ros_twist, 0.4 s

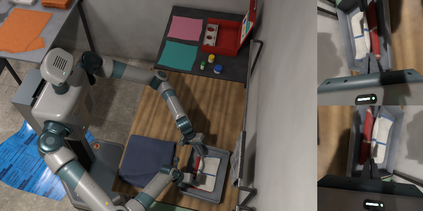R 731 -129 843, 54 17 -82, 84 -7 54, 4. L 746 45 843, 51 -25 -82, -84 6 -54, 4. Base. Camera 686 -666 2436, -14 53 -84, 97 22 -2

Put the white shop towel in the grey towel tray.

right_twist: {linear: {x: 0.000, y: -0.001, z: 0.001}, angular: {x: -0.02, y: -0.02, z: 0.00}}
right_gripper: {position: 0.019}
left_twist: {linear: {x: 0.000, y: 0.001, z: 0.001}, angular: {x: 0.00, y: -0.02, z: 0.00}}
left_gripper: {position: 0.009}
cmd_vel: {linear: {x: 0.000, y: 0.000}, angular: {z: 0.000}}
